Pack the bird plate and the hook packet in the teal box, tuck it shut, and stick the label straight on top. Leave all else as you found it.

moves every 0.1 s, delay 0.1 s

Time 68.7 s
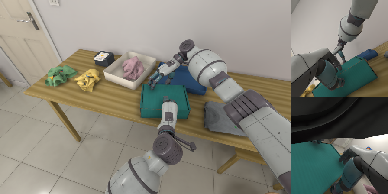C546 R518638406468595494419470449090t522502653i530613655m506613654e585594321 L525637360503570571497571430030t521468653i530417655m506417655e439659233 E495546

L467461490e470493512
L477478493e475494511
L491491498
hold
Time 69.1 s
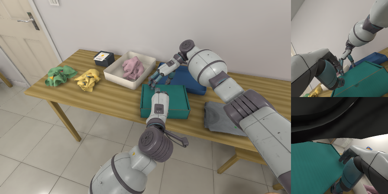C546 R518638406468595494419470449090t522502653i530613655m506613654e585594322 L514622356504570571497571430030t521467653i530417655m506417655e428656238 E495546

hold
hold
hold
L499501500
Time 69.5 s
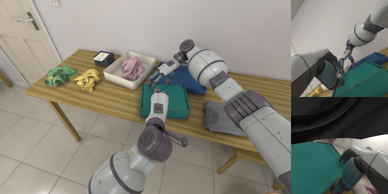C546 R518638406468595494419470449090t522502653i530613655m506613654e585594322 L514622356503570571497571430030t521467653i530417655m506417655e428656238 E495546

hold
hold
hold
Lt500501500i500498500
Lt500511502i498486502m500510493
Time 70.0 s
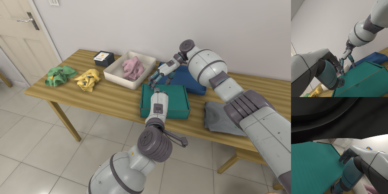C546 R518638406468595494419470449090t522502653i530613655m506613654e585594322 L514622356503570571497571430030t521467653i530417655m506417655e428656238 E495546

Lt499527502i495470502m501523473
Lt500538500i494460499m502526454
Lt501535497i494471497m502518453
Lt501523496i496482495m501507469
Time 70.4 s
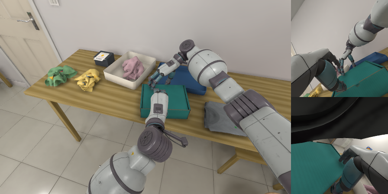C546 R518638406468595494419470449090t522502653i530613655m506613654e585594322 L514622356503570571497571430065t521498655i525381656m508443618e428656238 E495546

Lm501500484
Lm501500492
hold
hold
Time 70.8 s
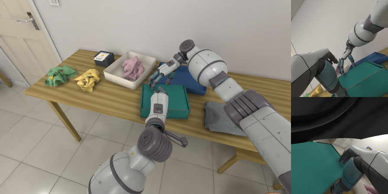C546 R518638406468595494419470449090t522502653i530613655m506613654e585594322 L514622356503570571497571430083t522513652i522375654m509445594e428656238 E495546

hold
hold
R501480503500499500500m500498500 L479497508500499499500t500493501i499502500
R502461505500498500500t499504500i500496500m500495500e503480509 L458494515500498499500t500490501i499506500e469493502
R505451503500499498500t499508500i500493500m500491500 L447492519501498498500t500487501i500508500e459489504
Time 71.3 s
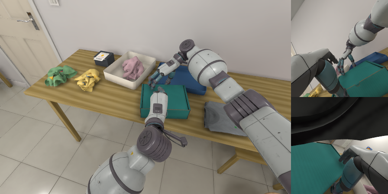C546 R518633407468595494420469449089t522502653i530613655m506612654e585590323 L508621358503570571498571430077t522510652i522379655m509446593e422655238 E495546

R509457498499502496500t500511500i500490500m500489500 L447492518t500488501i500506499e460488502
R518462490499507494500t500510500i500489500m500489500 L449492518500498499500t500489500i500504498e462488501
R525466483500512493500t500510500i500489500m500489500 L450491519501498499500t500489500i500505499e463486502
R528470479500514492500t500509500i500489500m500489500 L450492519501498499500t500489500i500507500e464485500
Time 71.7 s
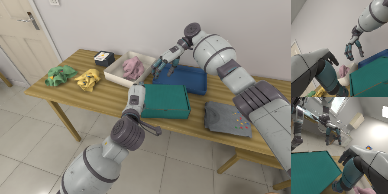C546 R525615405475597495415476454066t521514654i530601655m506600654e598586320 L486618366503570572501572430058t522496653i522388655m509446593e406649239 E495546

R528470478499514491500t500509500i500489500m500489500 L450492518501498499500t500488500i500509500e465485499
R527468479499514491500t500509500i500489500m500489500 L449491518501497498500t500489500i500511500e466483499
R524473480499513491500t500510500i500489500m500489500 L448493519t500490500i500510500e467483498
R516483487499508495500t500510500i500494500m500495500 L449492519500498499500t500491500i500511500e468482498
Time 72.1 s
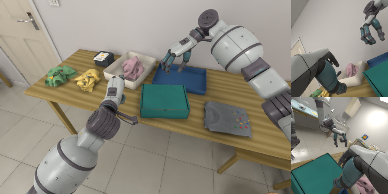C546 R536603396488599499405488473042t521524654i530587655m506586655e615583313 L465614374502569573505572431039t522482653i522399655m509446593e391642238 E495546

Rt500511500i500493500m500495500 L450492518500498499500t499491500i500511500e469482498
R500501501t500501499i500497499m500499499 L449493519501498499500t500491500i501511500e470481497
Rt500504499i500493499m500496500 L448493520501498499500t500491500i501511500e472481497
Ri500498500m500498500 L449492519501498498500t500491500i501506500e474480498
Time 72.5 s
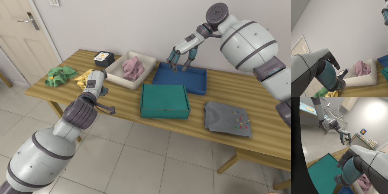C546 R539600394491600499403491477026t522534654i530580655m506581654e617582311 L446611380502568573507573432024t521473653i522411655m509446593e380636238 E495546

R500500499t500504500 L450492518501498498500t500497500i501506500e475480498
Rt500503500 L450491518501497499500t500497500e477480498
Rt500501500i500498500m500499500 L450492518t500497499i501507499m500500499
Rt500504499i500496499m500497499 L449492518500498499500t500499500i500501500m499500500
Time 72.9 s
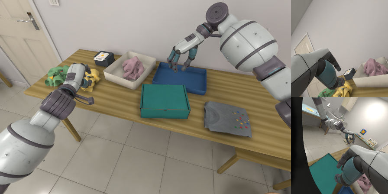C546 R539600394491600499403491477021t522537653i530578655m506579654e617582312 L422607389501568574511573433013t521466653i523419655m509446593e367625237 E495546

Rt500501500i500500499m500499500 L448493518500498498500t500499500
Ri500502500 L449492518501498498500
Rm500501501 L449492518501498499500e482480502
L450492518501498499500e482478503
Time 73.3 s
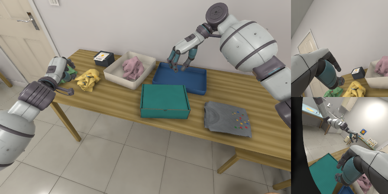C546 R539600394491600499403491477019t522538653i530578654m506577654e617583312 L400604397501567574515573434011t522464653i523420655m508446593e359617236 E495546

Rm500501500 L450492519501498499500
L450492519501498499500
L452493517500498499500
L470495510500498499500
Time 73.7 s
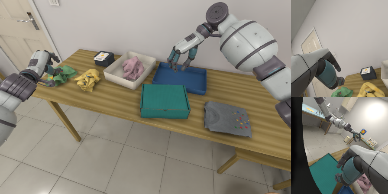C546 R539600394491600499403491477020t522537653i530578655m506578654e617582312 L379600404500566575517574435011t522464653i523420655m508446593e353608238 E495546

L489498503
hold
hold
hold
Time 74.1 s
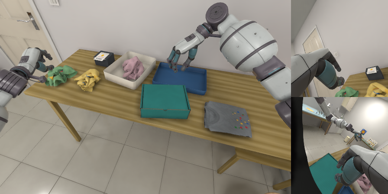C546 R539600394491600499403491477020t522537653i530578655m506578654e617582312 L373599406500566575519574435011t522464653i523420655m508446593e353607239 E495546

hold
hold
L501500500
hold
hold
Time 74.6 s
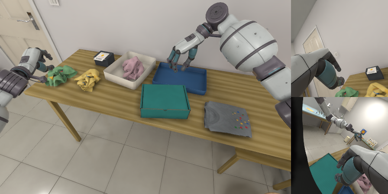C546 R539600394491600499403491477020t522537653i530578655m506578654e617582312 L374599406499566575519574435011t522464653i523420655m508446593e353608239 E495546

hold
hold
B501503498
B503507494
B506513488
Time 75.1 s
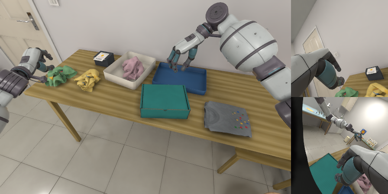C546 R539600394490600499403490477020t522537653i530578655m506578654e617582312 L374599406499566575518574435011t522464653i523420655m508446593e352608239 E495546

B508518484
L498502502 B510523480
B512527476
B514530473
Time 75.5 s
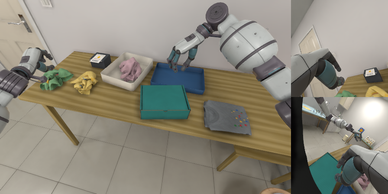C546 R539600394490600499403490477020t522537653i530578655m506578654e617582312 L374599406499566575519574435011t522464653i523420655m508446593e353608239 E495546

B516533470
B517535469
B517536467
B517537467
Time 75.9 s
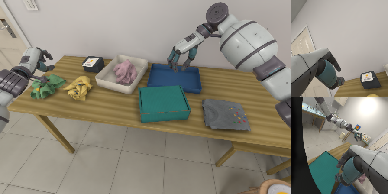C546 R539600394491600499403491477020t522537653i530578655m506578654e617582311 L374599406499566575519574435011t522464653i523420655m508446593e353608239 E495546

B517537467
B517536467
B516534469
B515532471
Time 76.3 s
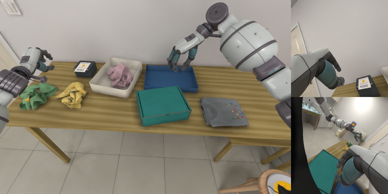C546 R539600394491600499403491477020t522537653i530578655m506578654e617582312 L374599406499566575519574435011t522464653i523420655m508446593e353608239 E495546

B513529474
B511525477
B509521482
B507516486
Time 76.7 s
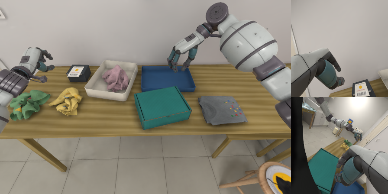C546 R539600394491600499403491477020t522537653i530578655m506578654e618582311 L374599406499566575519574435011t522464653i523420655m508446593e353608239 E495546

B505511490
hold
hold
hold
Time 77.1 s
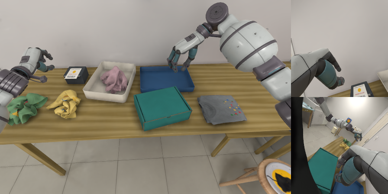C546 R539600393491600499403491477020t522537653i530578655m506578654e617582311 L374599406499566575519574435011t522464653i523420655m508446593e353608239 E495546

hold
hold
hold
R500516501 L500522508
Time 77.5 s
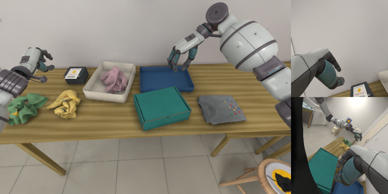C546 R539600394491600499403491477020t522537653i530578655m506578654e617582312 L374599406499566575519574435011t522464653i523420655m508446593e353608239 E495546

R501532500 L501543515
R501542501 L502556517
R501539502 L501554514
R501539501 L500555509
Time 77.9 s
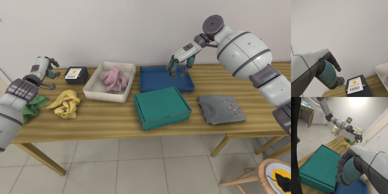C546 R539614394490600499403490477020t522537653i530578655m506578654e617589309 L374619412500566575518573435011t522464653i523420655m508446593e362618241 E495546

R500536499 L499551504
R500522499 L500532501
R501508500 L501512500
hold
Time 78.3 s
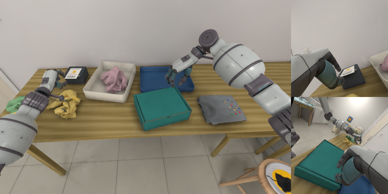C546 R540624394490600499403490477020t522537653i530578655m506578654e616593307 L373633413499566575519574435011t522464653i523420655m508446593e370626242 E495546

R501500499500501499500
Re503497500 L500501500500501500500
hold
L499500500500500500500
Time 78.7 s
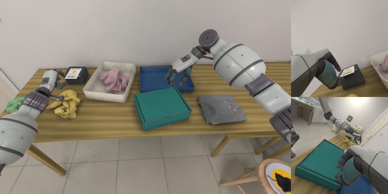C546 R540625394491600499403491478020t522537653i530578655m506578654e617592307 L374633414500566575518574435011t522464653i523420655m508446593e370626242 E495546

L500499500
hold
R500499500
hold
hold
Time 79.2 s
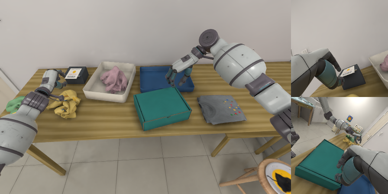C546 R540624394491600499403491478020t522537653i530578655m506578654e617592307 L374633413500566575518574435011t522464653i523420655m508446593e370626242 E495546

hold
L505512510
L509522519500499500500
L509519522
L503507520
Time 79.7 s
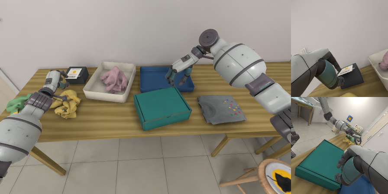C546 R540624394491600499403491478020t522537653i530578655m506578654e617592307 L376639419500566575519574435011t522464653i523420655m508446593e376629248 E495546

L500499518
L500500516
L500500510
hold
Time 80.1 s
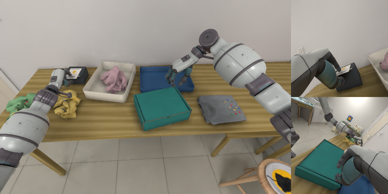C546 R540624394491600499403491478020t522537653i530578655m506578654e617592307 L376639426499566575519574435011t522464653i523420655m508446593e378628255 E495546

hold
hold
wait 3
L500499500
hold
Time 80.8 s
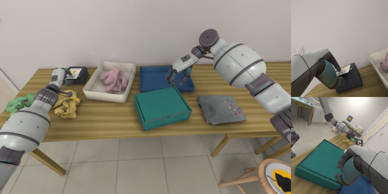C546 R540624394491600499403491478020t522537653i530578655m506578654e617592307 L376639426499566575519574435011t522464653i523420655m508446593e378628254 E495546

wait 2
Lt500498500i500502500
L500499500t500495500i501505500
hold
L500498500t500495500i501506500
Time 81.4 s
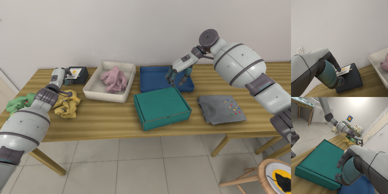C546 R540624394491600499403491478020t522537653i530578655m506578654e617592307 L376639426499566575519574435007t522462653i524423655m508446593e378627254 E495546

Lt500496500i500505500
L500498500t500496500i500505500
Lt499496500i500506500
L500498500t500496500i501506500
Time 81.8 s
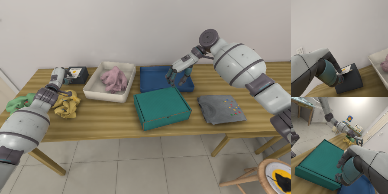C546 R540624394491600499403491478020t522537653i530578655m506578654e617592307 L376638426499566575519574435000t522457653i524429655m508446593e378627254 E495546

Lt500495500
Lt500495500i500500499
Lt500494500
Lt500497498i501507498
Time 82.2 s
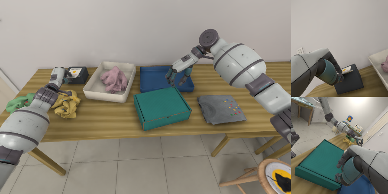C546 R540624394491600499403491478020t522537653i530578655m506578654e617592307 L376638426499566575519574435000t522454654i524430656m508446593e378627254 E495546

Lt500495498i501511498m501500497
L500499502t500493497i502515496m501501496
L500498500t501491497i502512496e496496500
Lm500500496e496496500
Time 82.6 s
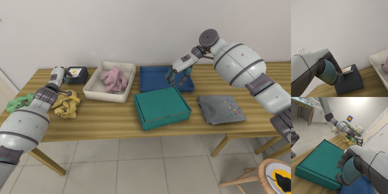C546 R540624394491600499403491478020t522537653i530578655m506578654e617592307 L376637426499566575519574435000t522453653i525434655m509446590e377627254 E495546

Lm500500496
Lm500500496
Lm500500496
L500500500t500493498m500500496
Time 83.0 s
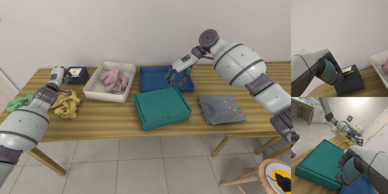C546 R540625394491600499403491478020t522537653i530578655m506578654e617592307 L376637426499566575519574435000t522452653i525433655m509446585e377626254 E495546

L500495499m500500496
L500487498m500500496
L501471494
L501457489t500494498i501506498m500499498
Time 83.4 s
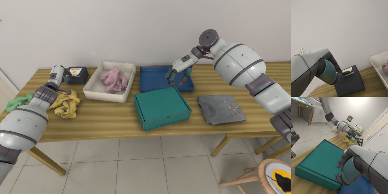C546 R540625394491600499403491478020t522537653i530578655m506578654e617592307 L376633426499566575519574435000t522451653i525436655m509446580e374624253 E495546

L500448487t500495498m500498499
L500448486t500494498m500498499
L505451486t501493498i501508498e475477493
L511457486500500500500t501494498i501507498e482483494
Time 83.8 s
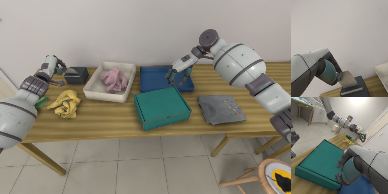C546 R540624394491600499403491478020t522537653i530578655m506578654e617592307 L376612420499566575519574435000t521451653i525435655m509444579e363615250 E495546

L521468485501499500500t501495498i501506498e496498495
L532480484502498500500i501504498e509513495
L543494483503497500500t501496499i501503499m500500501e522527496
L550500483503497500500t501495499i501504499m500501502
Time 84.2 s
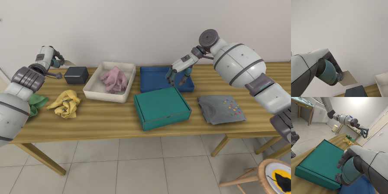C546 R540625394491600499403491478020t522537653i530578655m506578654e617592307 L387600414497565576520575437000t521452652i525436655m509444579e366619249 E495546

L554504483503497500500t501495499i501505499m500500501
L554504483504497500500t501494498i501507498
L554504483504496500500t501493498i501508497m500500499e543535498
L554504483503496501500t501492497m500500499
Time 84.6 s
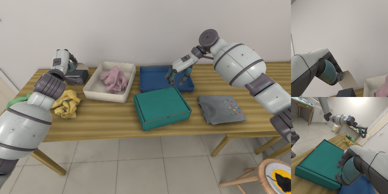C546 R540624394491600499403491478020t522537653i530578655m506578654e617592307 L409601406494561579523578442000t522452653i526436655m509444580e382634247 E495546

L554504483503496501500t502491497i501508497
L554504483503497500500
L554505482503497500500e547525496
L553504482503497500500e547522495
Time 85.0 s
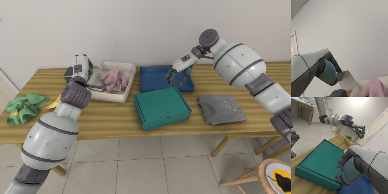C546 R540624394491600499403491478020t522537653i530578655m506578654e617592307 L432603399490557581526580446000t522451652i525436655m509444579e402645246 E495546

L553504483503496500500e549520494
L554504483504496500500e550518494
L555504483504497501500e546515494
L554505483503497501500e527507501
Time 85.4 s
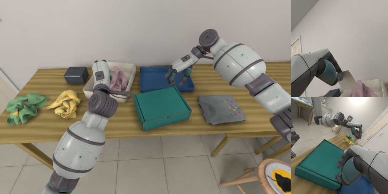C546 R540624394491600499403491478020t522537653i530578655m506578654e617592307 L454605392485553583528583452000t522451652i525436655m509444579e422653244 E495546

L553503483503497500500e510498511
L553504483503497500500e505495516
L553504483503497500500e504493523
L554505483503497500500e511494522
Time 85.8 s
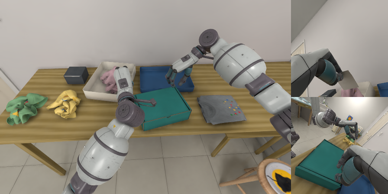C546 R540624394491600499403491478020t522537653i530578655m506578654e617592307 L477606385481549585530585457000t522451652i525436655m509444579e426652250 E495546

L553504483503497500500e527499513
L554504483502497500500e541504505
L554504483502497500500e546505501
L553505483503497500500e545503500
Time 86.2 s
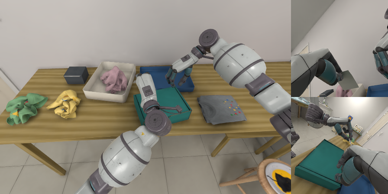C546 R540624394491600499403491478020t522537653i530578655m506578654e617592307 L499608378477545586532587463000t522451652i525436655m509444579e440653253 E495546

L548509484503497500500e538501498
R500500500 L540517486503497501500e529501496
L524529490503498501500e513503493
L510538493503500501500e499504490
